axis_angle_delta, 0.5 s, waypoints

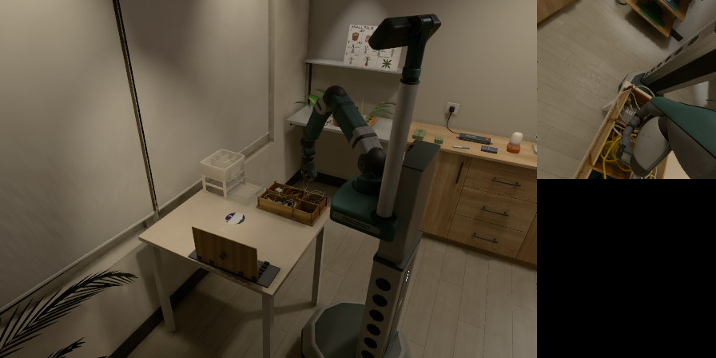R 505 -269 141, 54 -5 -84, -83 14 -54, 0, tips 17 40 106, 20 49 107, 7 45 62. Base. Camera -329 1239 1151, 50 -70 -51, -82 -58 0

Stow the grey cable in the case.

position: -13.0 5.6 -2.8; rotation: 0.29 0.65 -0.71 14.9; thumb: 0.2 1.1 -0.6; index: 0.2 -0.8 -0.6; middle: 0.0 -0.1 0.1
base: 0.0 0.0 0.0
